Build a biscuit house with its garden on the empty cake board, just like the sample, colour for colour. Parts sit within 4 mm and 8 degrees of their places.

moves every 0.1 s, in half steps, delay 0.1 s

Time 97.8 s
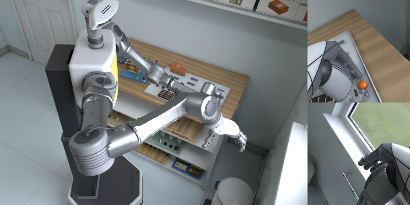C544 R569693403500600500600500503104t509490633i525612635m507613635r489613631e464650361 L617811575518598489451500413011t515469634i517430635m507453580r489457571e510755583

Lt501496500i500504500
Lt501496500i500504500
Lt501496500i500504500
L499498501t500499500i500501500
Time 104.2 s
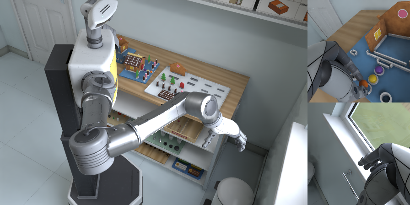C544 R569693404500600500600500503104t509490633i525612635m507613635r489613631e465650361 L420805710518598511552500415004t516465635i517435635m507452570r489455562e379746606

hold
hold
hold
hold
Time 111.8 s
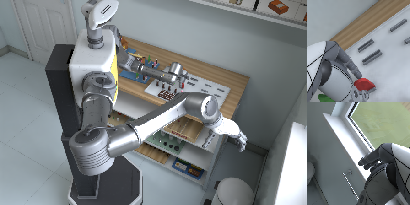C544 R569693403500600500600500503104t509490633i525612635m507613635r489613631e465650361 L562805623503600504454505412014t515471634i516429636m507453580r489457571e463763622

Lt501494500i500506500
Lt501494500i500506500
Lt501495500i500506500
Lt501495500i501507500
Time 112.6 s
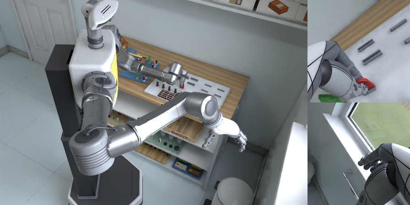C544 R569693403500600500600500503104t509490633i525612635m507613635r489613631e465650361 L562805623503600504454505412000t517461635i518441636m507453580r489457571e463763623

Lt501488495i502512495m500500496r500500497
L499498501t501488495r500500497
L499488501t501487496i501513495m500500497r500500497e505492506
L499478501t501488497m500500497r500500497e507490510
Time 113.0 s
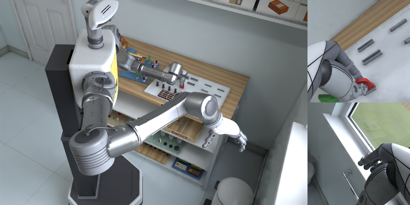C544 R569693403500600500600500503104t509490633i525612635m507613635r489613631e465650361 L562805623503600504454505412000t517460634i518442636m507453577r489457568e463763623

L497470500t501488497m500500497r500500497
L497470500t501488496m500500497r500499497
L499480501t501488496m500500497r500499497
hold
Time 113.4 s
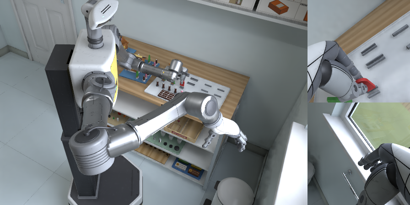C544 R569693403500600500600500503104t509490633i525612635m507613635r489613631e464650361 L562799623503600504454505412000t517460634i518442636m507453573r489456564e464761624

Lt501488496m500500497r500499497
hold
hold
Lt501488496m500499498r500499499
L497498500
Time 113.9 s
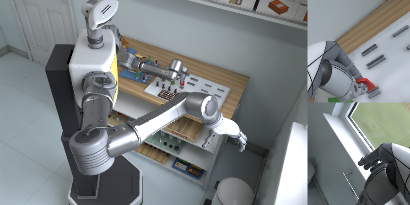C544 R569693403500600500600500503104t509490633i525612635m507613635r489613631e464650361 L562799623503600504454505412000t517460634i518442636m507453570r489455561e464761624

hold
hold
hold
L490470507
L480440516
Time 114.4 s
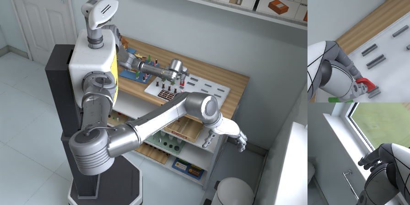C544 R569693403500600500600500503104t509490633i525612635m507613635r489613631e464650361 L562799623502600504454505412000t517460634i518442636m507452568r489454560e464761624

L465422527
L451418538e472474540
L433434552e450470546
L422458563e426470544
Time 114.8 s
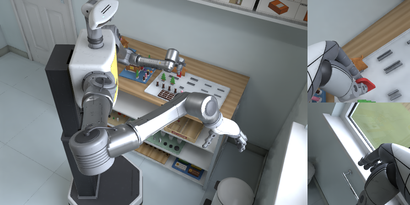C544 R569693403500600500600500503104t509490633i525612635m507613635r489613631e464650361 L553782630503600504454506412000t517460634i518442636m507452568r489454560e460757630

L413472568e412470538
L411476569e406466534
L413478568e406464528
L413476568e405460521
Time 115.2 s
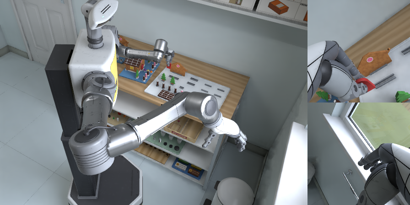C544 R569693404500600500600500503104t509490633i525612635m507613635r489613631e465650361 L535776644503600504454505412000t517460634i518442636m507452568r489454560e440750639

L413476568e403458514
L413478568e404456508
L412478566e407456503
L412478566500498500500e407458494
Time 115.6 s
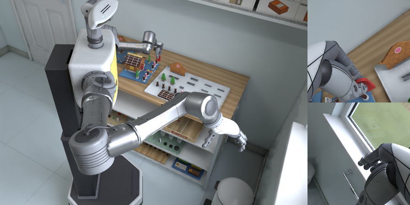C544 R569693404500600500600500503104t509490633i525612635m507613635r489613631e465650361 L516771659503600504453505412000t517460634i518442636m507452568r489454560e418741642

L413480568e411458487
L413484568e414458482
L410490568e419462475
L410496568e426466471
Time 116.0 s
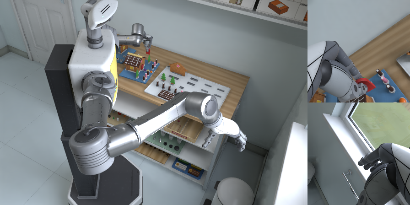C544 R569693404500600500600500503104t509490633i525612635m507613635r489613631e465650361 L497768674503600503454504411000t517460634i518442636m507452568r489454560e398732640

L410506568503498500500e433470467
L412516566
L413522568
L414524567
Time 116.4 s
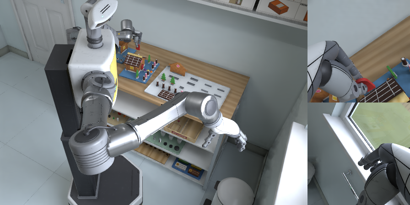C544 R569693404500600500600500503104t509490633i525612635m507613635r489613631e465650361 L478770689503600504454505411000t517460634i518442636m507452568r489454560e383725633

L413524565
L412524566e474506469
L412524566e481508474
L414526567e488512478
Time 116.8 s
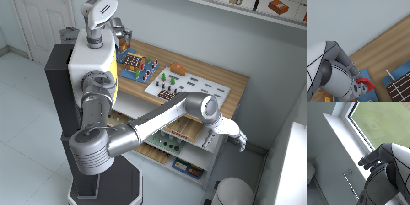C544 R569693404500600500600500503104t509490633i525612635m507613635r489613631e465650361 L459775703503600504454505411000t517460634i518442636m507452568r489454560e375722627

L414524567e496512484
L414528564e497502494
L420540561
L426554556
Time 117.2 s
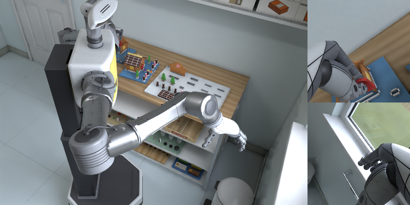C544 R569693404500600500600500503104t509490633i525612635m507613635r489613631e465650361 L441781718503600504454505411000t517460634i518442636m507452568r489454560e374723624

L443564542
L462566527
L481552515500498500500
L491532505t501488496m500499499
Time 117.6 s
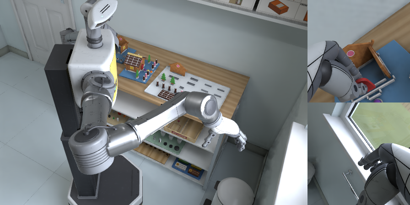C544 R569692404500600500600500503104t509490633i525612635m507613635r489613631e465650361 L430795726503600504455505411000t517460634i518442636m507452568r489454560e376724627

L499512501t501488496
L499502499t501488496
Lt501488496
Lt501488496
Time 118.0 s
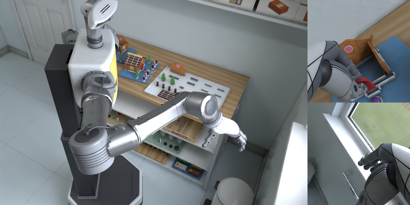C544 R569693404500600500600500503104t509490633i525612635m507613635r489613631e465650361 L430798726503600504455505411000t517460634i518442636m507451567r489454560e378726627

L500500500t501488496
L500510500503500500500t501488496
L500520500t501488496
L499520499t501488496i502512496
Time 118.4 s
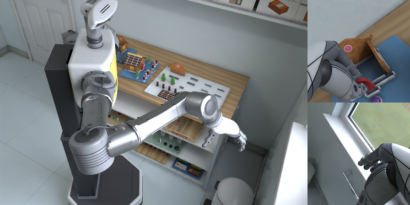C544 R569693404500600500600500503104t509490633i525612635m507613635r489613631e465650361 L430800727503600505455506411000t517460634i518442636m507451567r489454560e378727626

L500514500t501488496
Lt501488496
Lt501488496
Lt501488496
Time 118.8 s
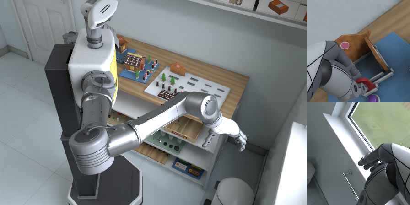C544 R569693404500600500600500503104t509490633i525612635m507613635r489613631e465650361 L430802727503600505455506411000t517460634i518442636m507451567r489454560e380729626

L499500499t501488496
Lt501488496
Lt501488496
Lt501488496
Lt501488496
L501498499t501488496
Lt501488496
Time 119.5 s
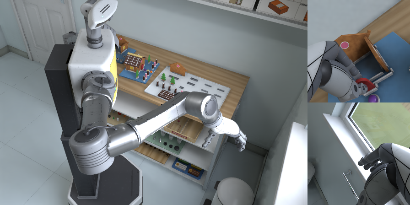C544 R569693404500600500600500503104t509490633i525612635m507613635r489613631e465650361 L430802727503600505455506411000t517460634i518442636m507451567r489454560e380729626

L499498499t501488496
Lt501488496
L499502499t500494498i501506498
L499506499t500501500i500501500
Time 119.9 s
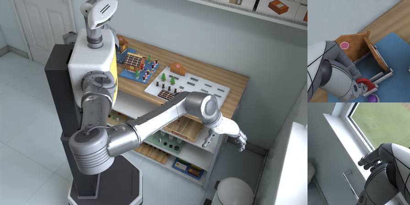C544 R569693404500600500600500503104t509490633i525612635m507613635r489613631e465650361 L430802726503600505455506411000t517460634i518442636m507451567r489454560e380729626

L500506500i500499500
hold
Lt500500499i500499500
Lt500501500i500499500
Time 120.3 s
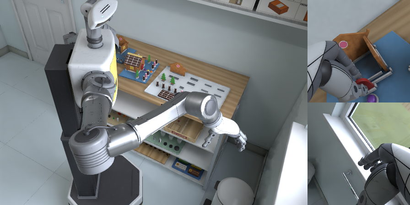C544 R569693404500600500600500503104t509490633i525612635m507613635r489613631e465650361 L430803726503600505455506411000t516462635i517440636m507451567r489454560e380730626

Lt499505500i499495499m500500501r500500501
Lt499508500i499490499m500500502r500502505
Lt499509500i499488500m500501506r500501506
Li499491500m500502508r500501506
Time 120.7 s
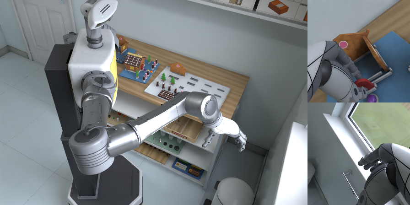C544 R569693404500600500600500503104t509490633i525612635m507613635r489613631e465650361 L430803726503600505455506411009t515468634i517433635m507451569r489455563e380730626

Lm500501504r500501506
Lt500500499m500502505
Lt500499500m500501504r500501503
L497486500
